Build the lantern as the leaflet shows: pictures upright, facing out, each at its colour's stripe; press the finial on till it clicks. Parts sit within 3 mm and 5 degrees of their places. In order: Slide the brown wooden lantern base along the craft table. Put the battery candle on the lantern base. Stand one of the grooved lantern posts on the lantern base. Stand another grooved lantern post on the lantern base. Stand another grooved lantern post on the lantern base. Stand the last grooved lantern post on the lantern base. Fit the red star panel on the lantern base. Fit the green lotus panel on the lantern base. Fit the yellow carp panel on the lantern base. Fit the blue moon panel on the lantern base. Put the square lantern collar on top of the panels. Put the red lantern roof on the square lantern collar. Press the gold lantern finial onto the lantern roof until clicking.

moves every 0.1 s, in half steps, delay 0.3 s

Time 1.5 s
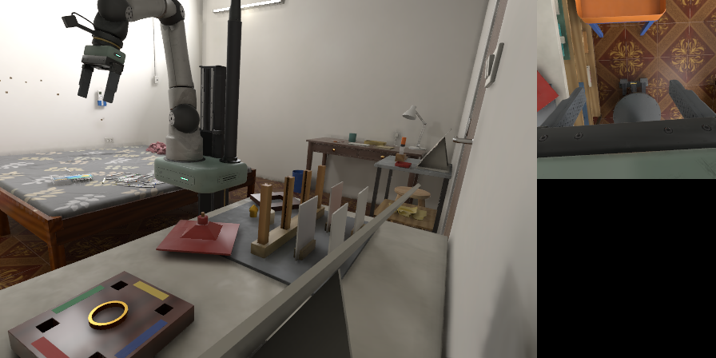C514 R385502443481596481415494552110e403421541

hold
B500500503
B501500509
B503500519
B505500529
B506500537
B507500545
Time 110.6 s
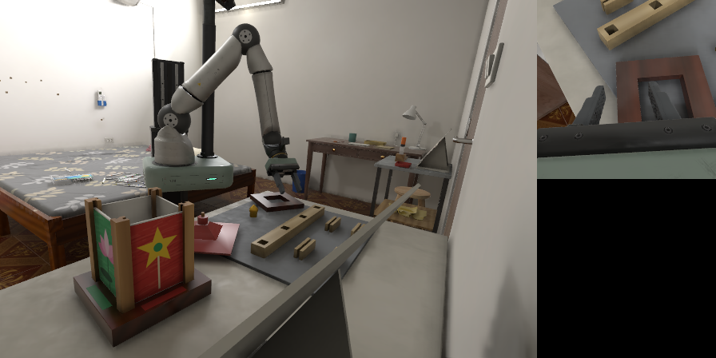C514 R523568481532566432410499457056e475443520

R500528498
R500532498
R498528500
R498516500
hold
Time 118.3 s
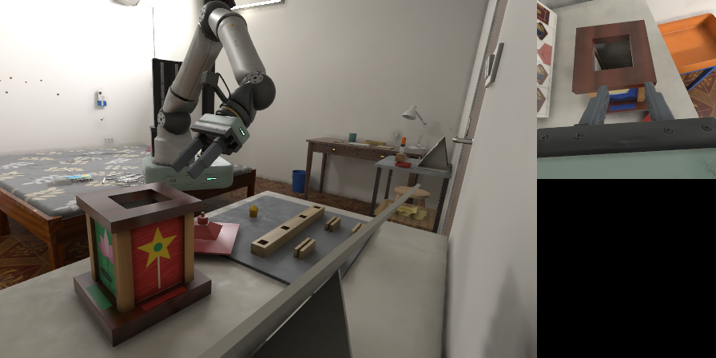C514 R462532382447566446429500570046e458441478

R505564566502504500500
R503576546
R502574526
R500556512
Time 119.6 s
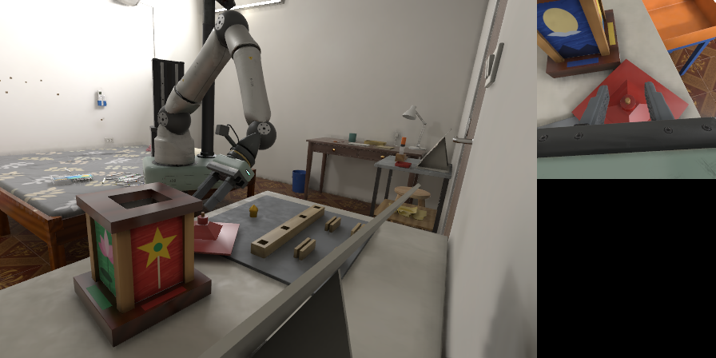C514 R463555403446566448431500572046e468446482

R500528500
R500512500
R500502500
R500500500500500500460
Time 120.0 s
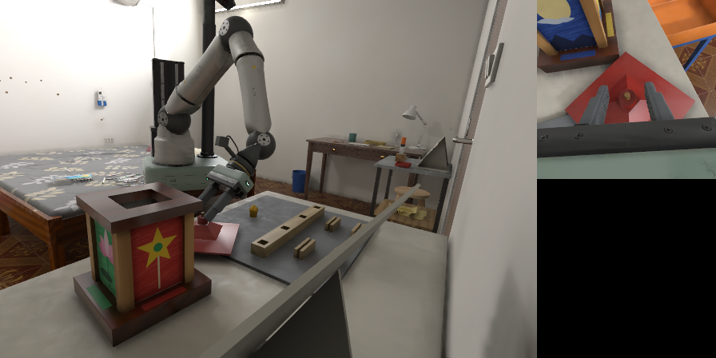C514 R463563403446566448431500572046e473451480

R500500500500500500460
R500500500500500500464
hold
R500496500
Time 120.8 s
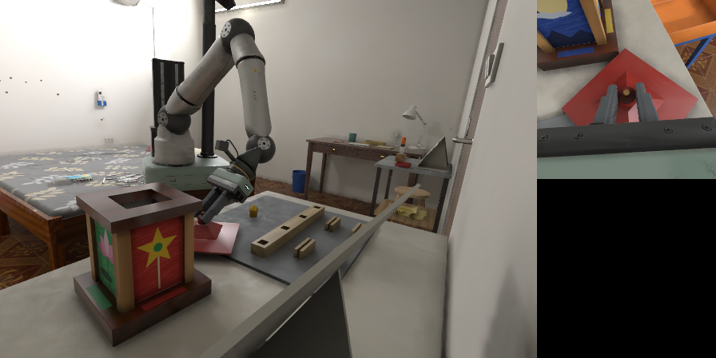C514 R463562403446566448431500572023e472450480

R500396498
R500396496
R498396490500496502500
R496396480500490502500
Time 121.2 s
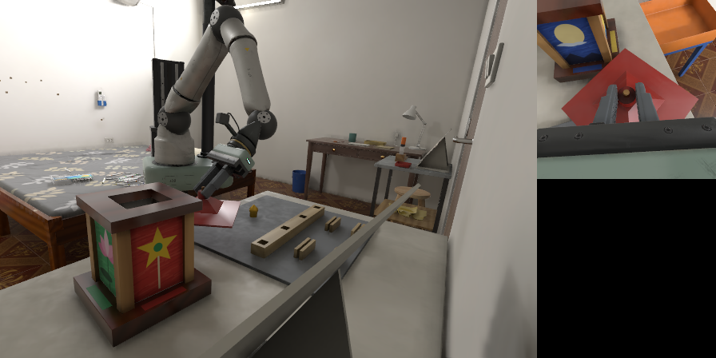C514 R463543403446566448431500572023e461439486

R492402468500484500500
R489408456498480500500
R485422442498472500500
R483438434500466500500
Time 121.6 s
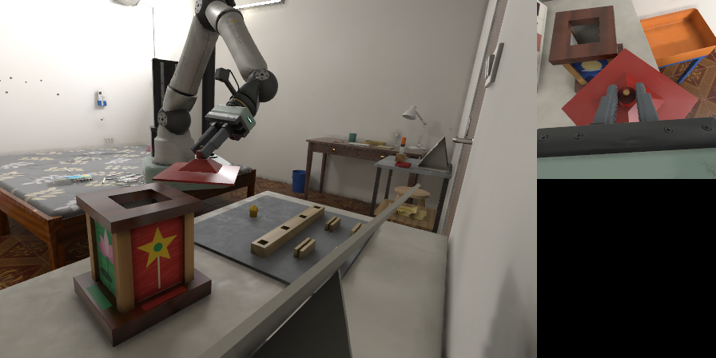C514 R462520399449566445425499567023e448430491

R483456430500464500500
R483472430498464500500
R483486430498464498500
R483492430500464498500
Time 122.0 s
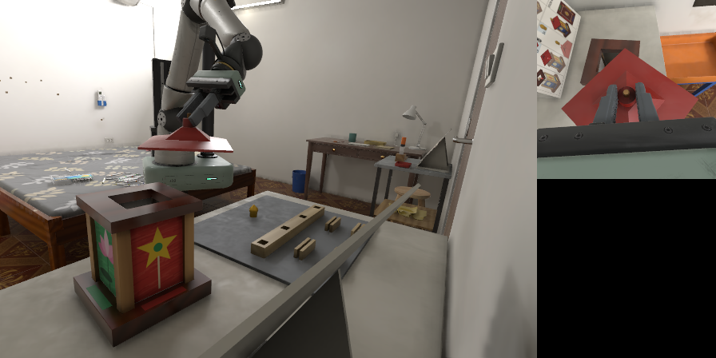C514 R459506385464566434412499547023e439427493

R485494432500462500500
R485500434500462500500
R483512434500464500500
R485530438500468498500
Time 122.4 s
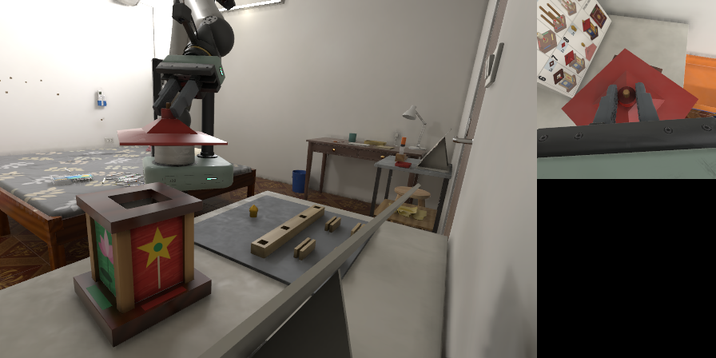C514 R455504369484566427402499521023e434427489

R489558454500476498500
R492578470500482500500
R500574486500490500500
R500552496
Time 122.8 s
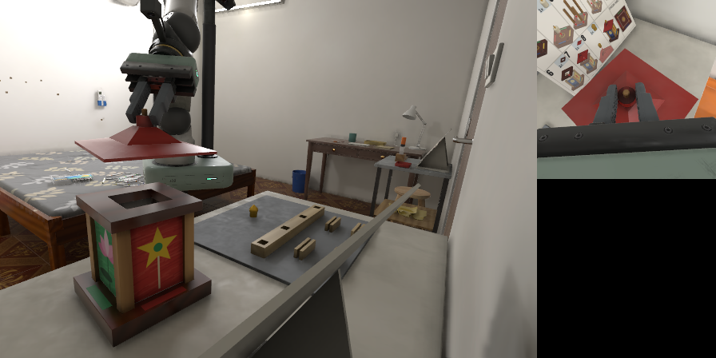C514 R451510356501566425400500498023e430430478

R502526502
hold
hold
hold
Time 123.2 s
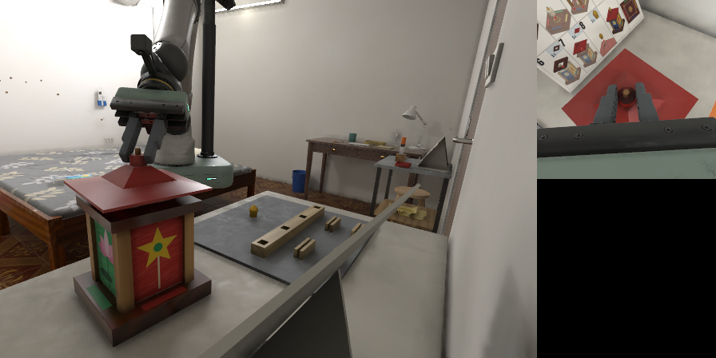C514 R451522354504566425400500494023e436434473

R500502502
R498504504
R498506502
R498508500
R500514500
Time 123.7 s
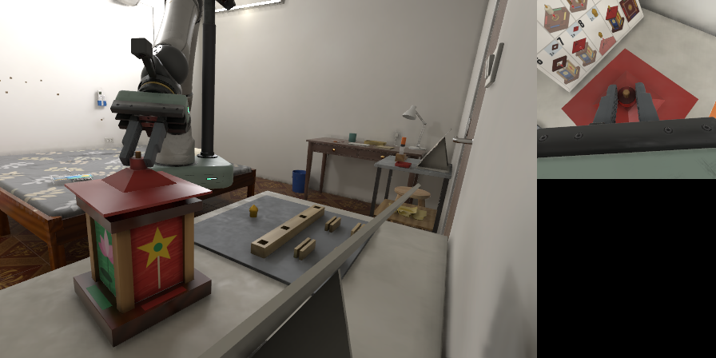C514 R451522355504566425400500494023e436434473

R500516500
R500512500
hold
hold
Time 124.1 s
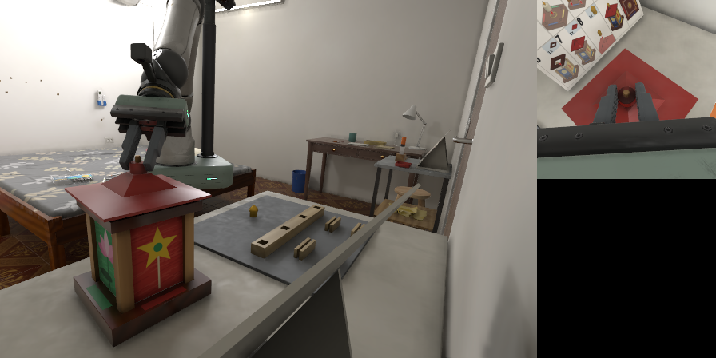C514 R451525355505566425400500494023e439435473

R500502500
R500502500500500500519
hold
hold
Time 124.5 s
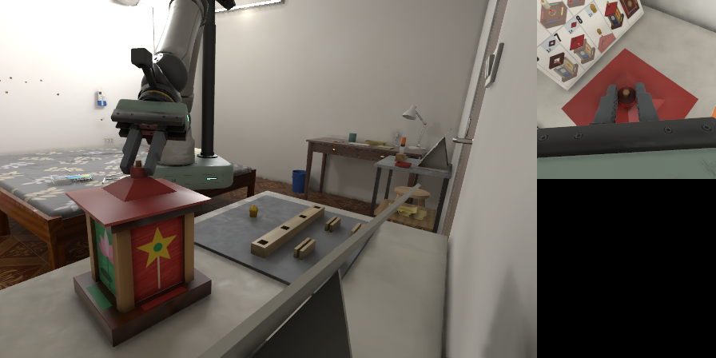C514 R451526355505566425400500494023e440435473

hold
R500498500
R500478500
R500456502
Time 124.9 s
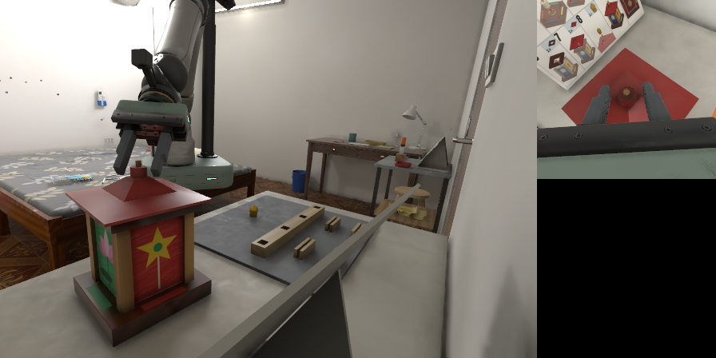C514 R451526355505566425400500494042e440435473

R504448510
R512456520
R522488540500498500500
R527520556500496500500
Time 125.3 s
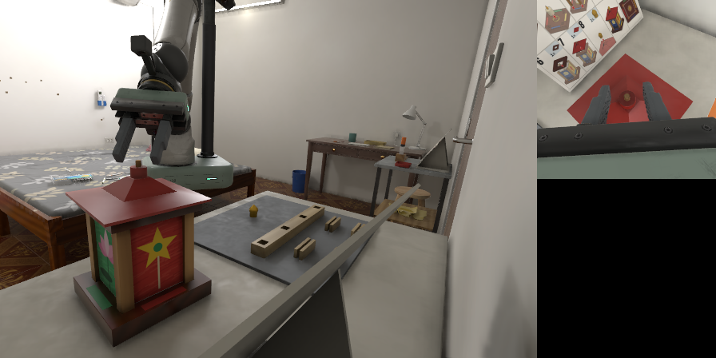C514 R451518356504566425400500494042e433432475

R531534562
R529534560500498500500
R529534560502498500508
R533540568500496500500e575516555
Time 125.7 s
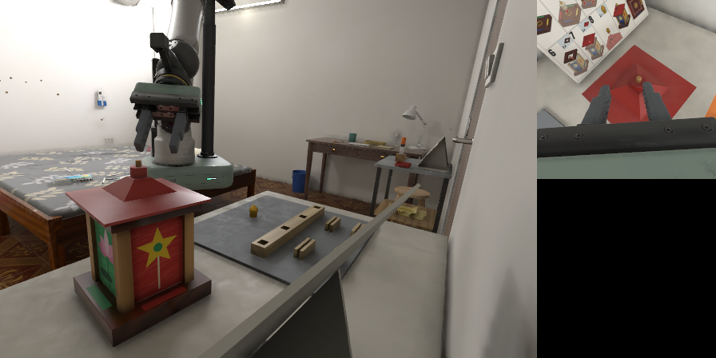C514 R456520367506566425400500492042e440430484

R537546578500496500500e585524565
R543546585e583530571
R541546584500496500500
R539548584
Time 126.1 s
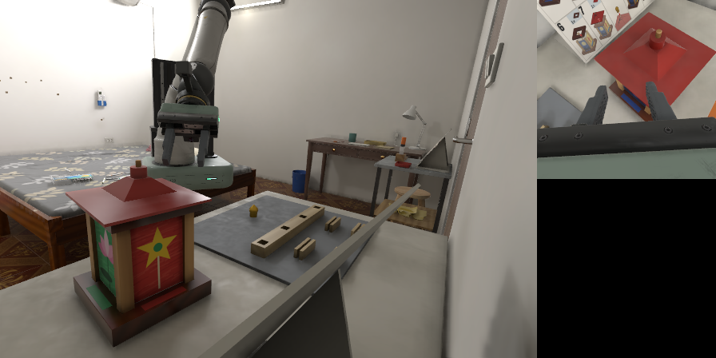C514 R464529382508566425401500489050e458434497

R539548584500496502500
R541548584500496502500
R541548584500496500500
R541548582500496500500
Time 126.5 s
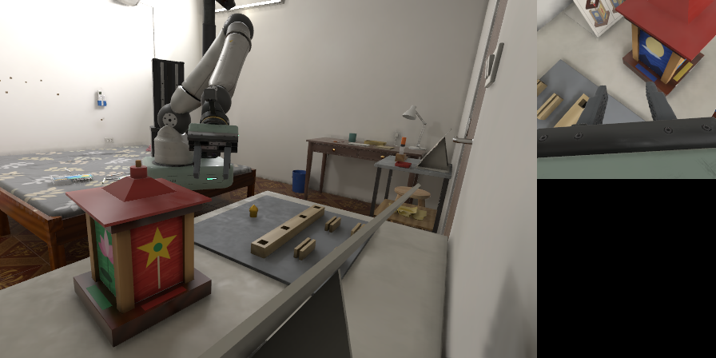C514 R473539401510566425401500486050e473442513

R539550582500496500500
R539550584500496500500
R541548584502496500500
R539546582502496500500
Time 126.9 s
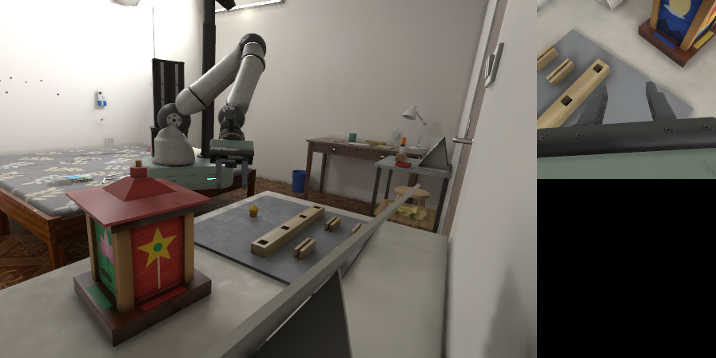C514 R482550419512566426401500483050e483452531

R537544576
R529536562500498500500
R520524542500498500500
R510512520
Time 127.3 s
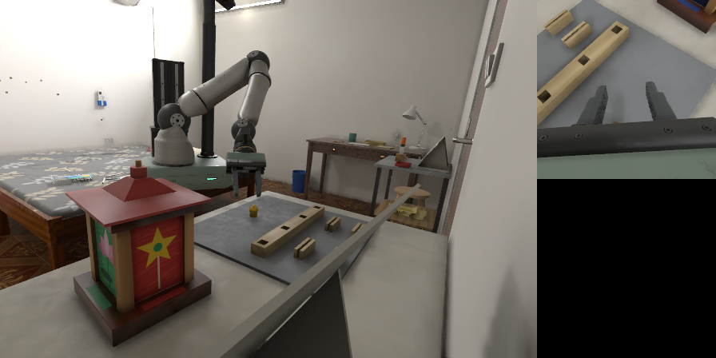C514 R491560437515566426402500481050e485462549

hold
hold
R500500500
R500502500
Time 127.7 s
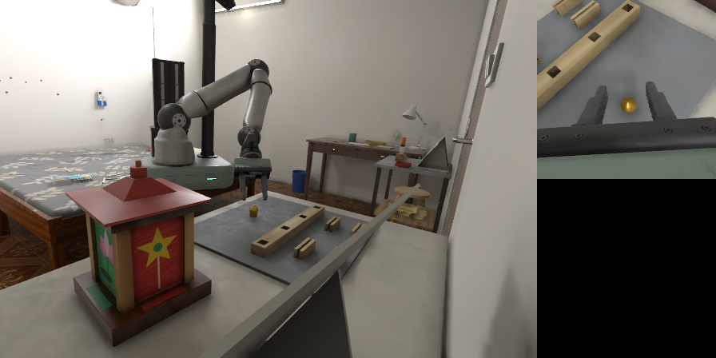C514 R493563443515566426402500480050e485466555

R500514500
R500526500
R500536500
R500540500
R500538500
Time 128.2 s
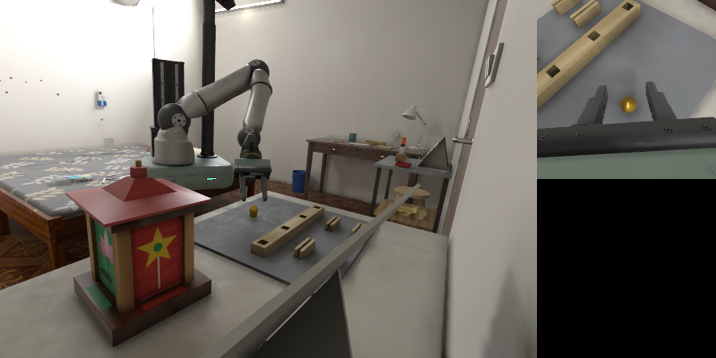C514 R493565443515566426402500480050e487469555

R500528500
R500514502
hold
R500500500
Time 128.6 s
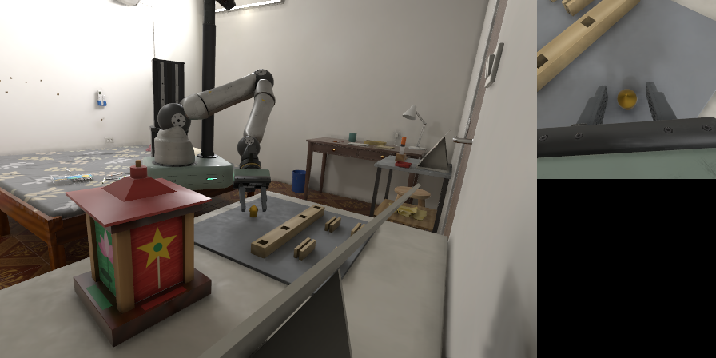C514 R493573443515566426402500480050e492477555

R500500500500500500460
R500500500500500500460e500494494
R498500500500500500464
hold
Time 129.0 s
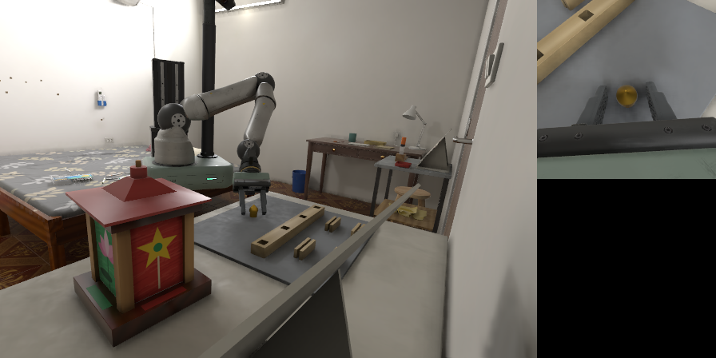C514 R493574443515566426402500480049e492477555

R500496500
R500476498
R498454492
R486440470500498500500
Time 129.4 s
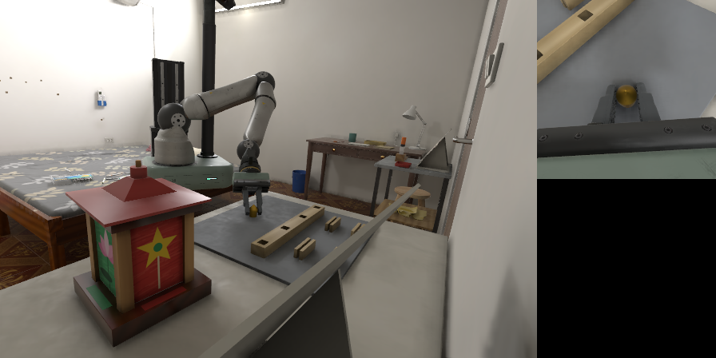C514 R493574443515566426402500480025e492476555

R475436444
R465440424500498500500
R461444418500496500500
R461446416500496500500
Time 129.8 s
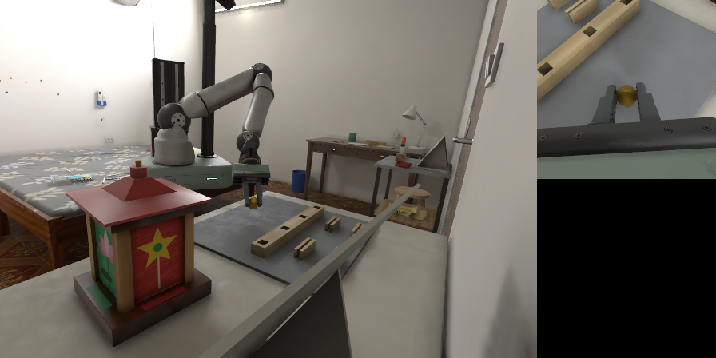C514 R491564438516566427402500479025e487464548

R461448416500496500500
R461448414
R459446414498498500500
R459446416498496500500
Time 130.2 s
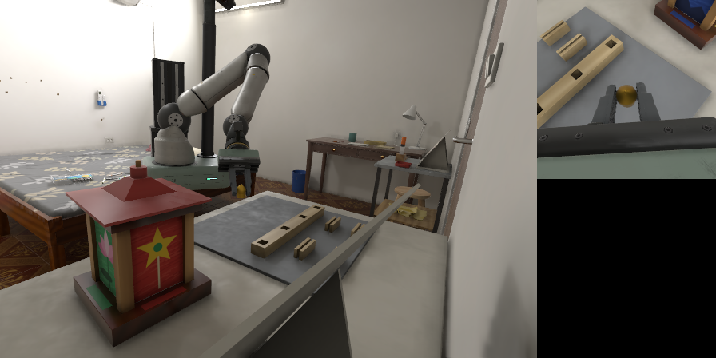C514 R483551420517566427403500477025e483451527

R461448416500496500500
R463448416
R461446416500498500500
R461446416500496498500
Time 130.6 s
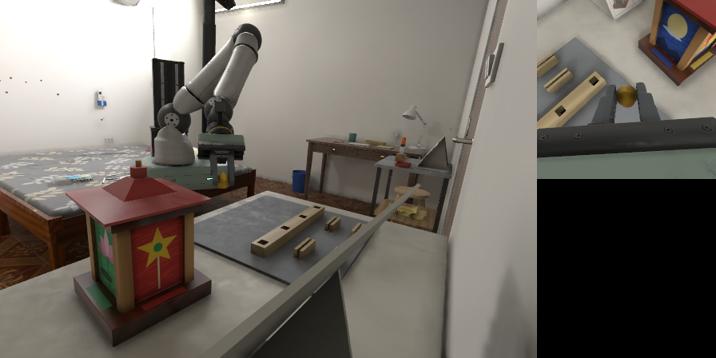C514 R474540401519566427403500474025e472440509

R461448414500496498500
R461446416500496500500
R461444416500496500500
R459444416498496500500
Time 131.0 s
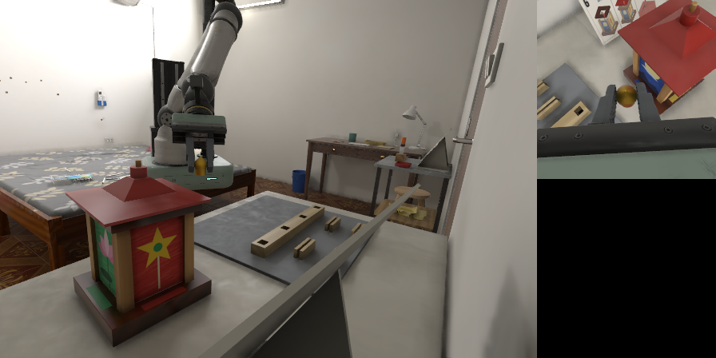C514 R465528382521566428404500472025e455433494

R463452420
R469468432500498500500
R475484448500498500500
R486510470
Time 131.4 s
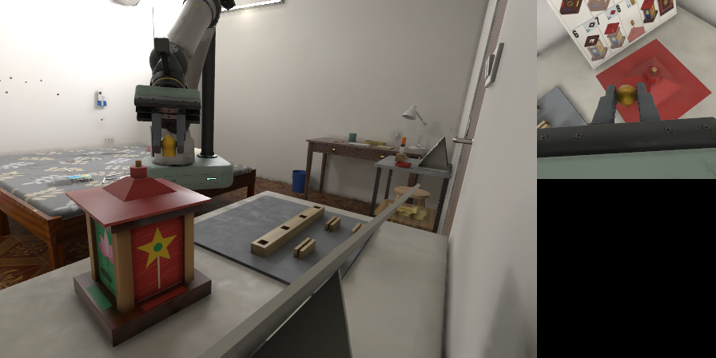C514 R456516364523566428405500469025e447433483

R494528488
R498522498
hold
hold
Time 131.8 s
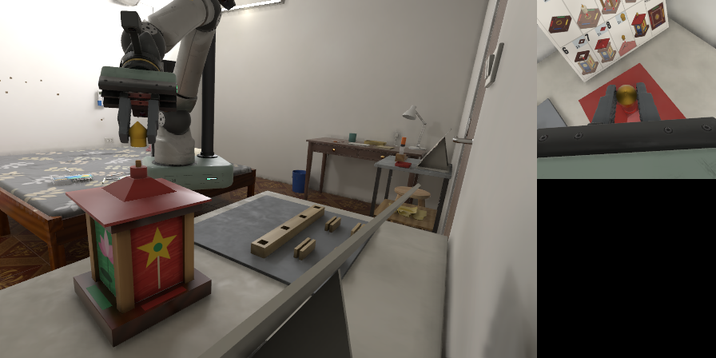C514 R452515354524566429405500468025e448437476

hold
R500504502
R498506502
R498508502
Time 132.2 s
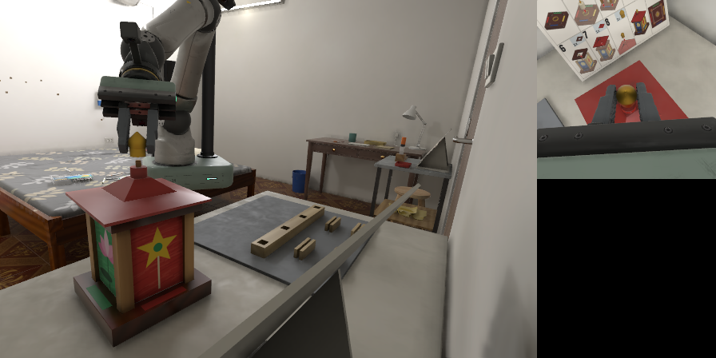C514 R452517354524566429405500468025e448437476

R500510500
R500514500
R500514500
R500508500
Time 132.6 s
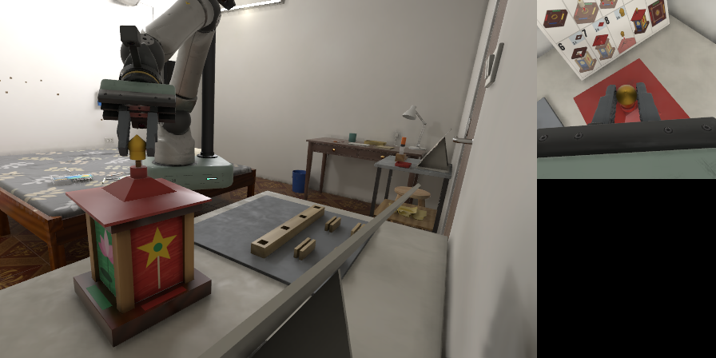C514 R451519354524566429405500468025e448437475

hold
hold
hold
R500508500
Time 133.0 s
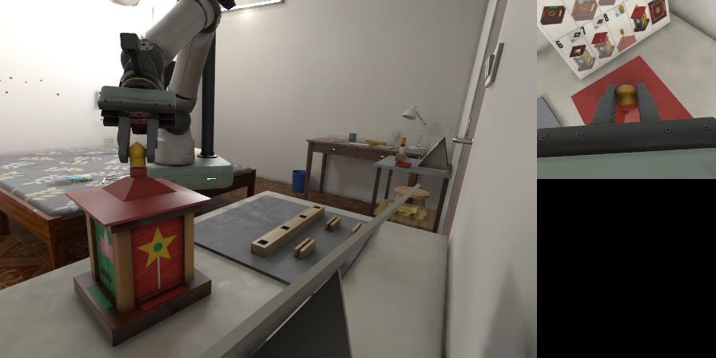C514 R451521354524566429405500468025e448438474

R500516500
R500522502
R500530500
R500528500
hold
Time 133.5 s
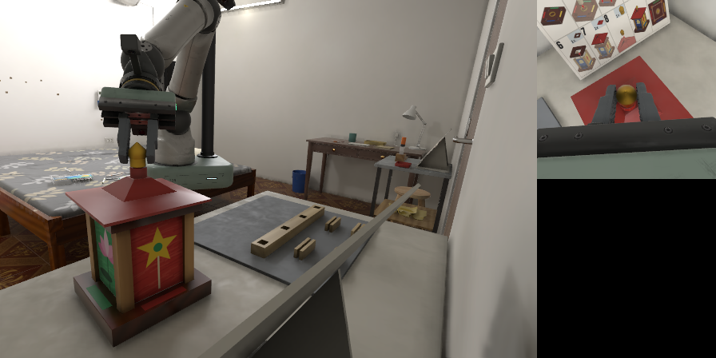C514 R451521355524565428405500468025e448438474

R500508500e508506498
R500498500
R500490500
R500482500
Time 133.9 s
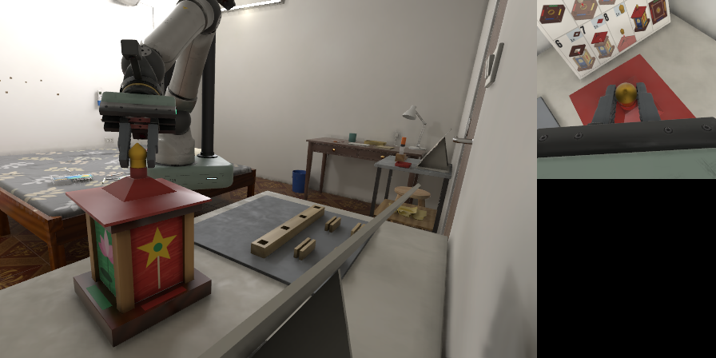C514 R451523354524565428405500468025e449438474

R500486500
hold
hold
hold
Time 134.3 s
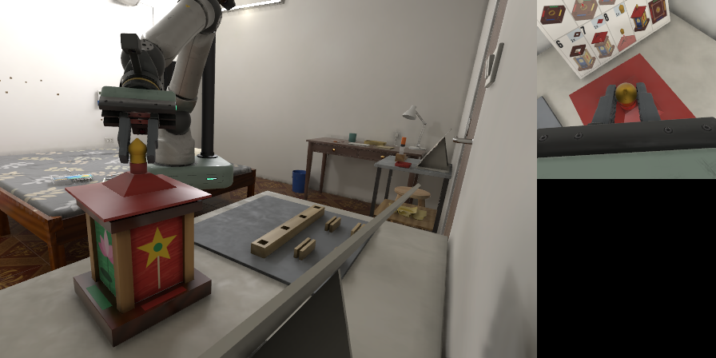C514 R451520355524566429405500468025e449438475

hold
R500510500
R500518500500500500521
R500514500
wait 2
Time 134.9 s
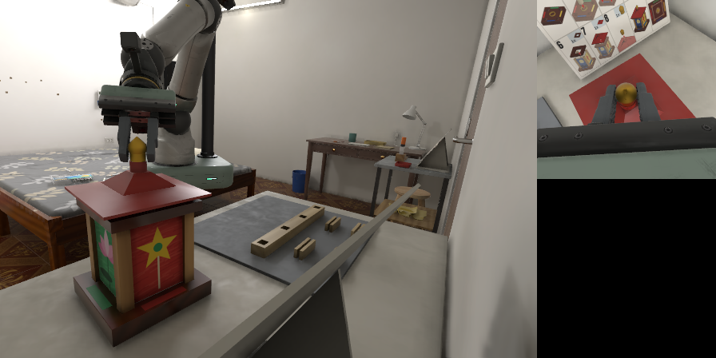C514 R451522354524566429405500468030e449438474

R500498500
R500480500
R500458502
R496442514
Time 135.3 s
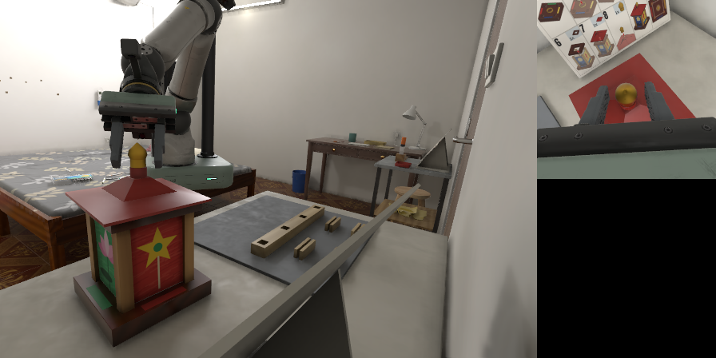C514 R451523354524566429405500468046e449438474

R492436526
R483448550
R477466566
R477478560
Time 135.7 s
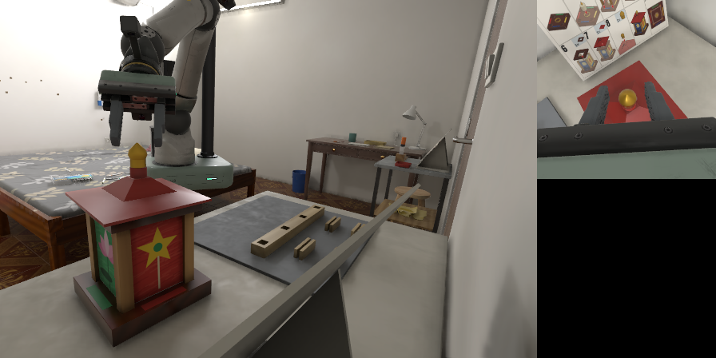C514 R450511357524566428405500468046e446433481

R486488542
R494496522
hold
hold
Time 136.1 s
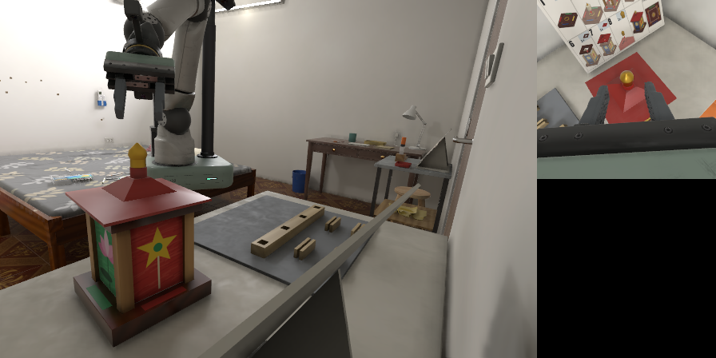C514 R446505370524566428405500468046e436426492

hold
hold
hold
hold
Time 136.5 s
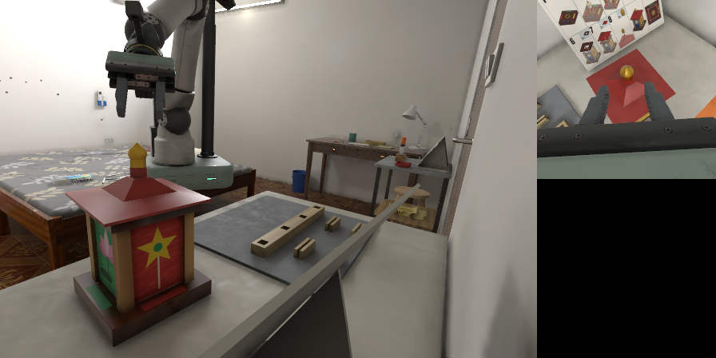C514 R446505371524566429405500468046e436426493

hold
hold
hold
hold
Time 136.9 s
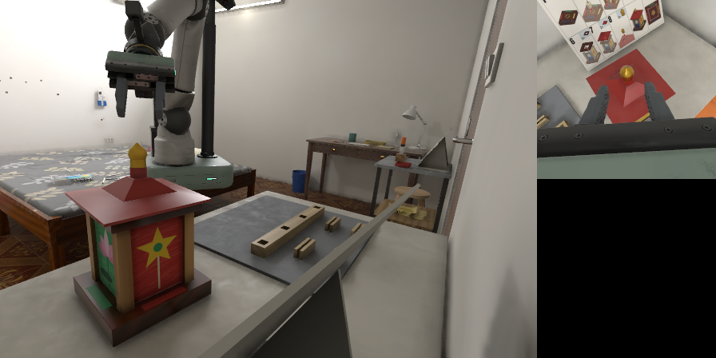C514 R446505371524566429405500468046e436426493

hold
hold
hold
hold
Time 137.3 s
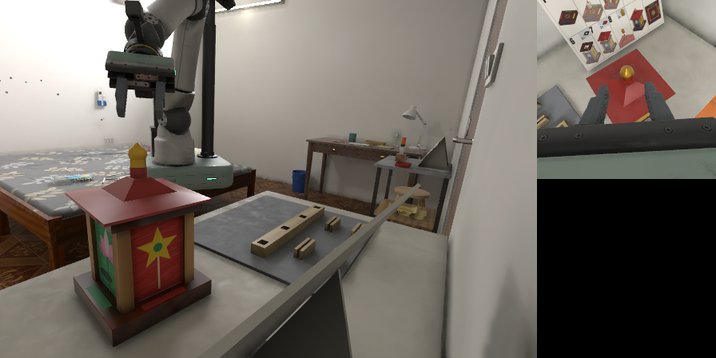C514 R446505371524566429405500468046e436426493

done
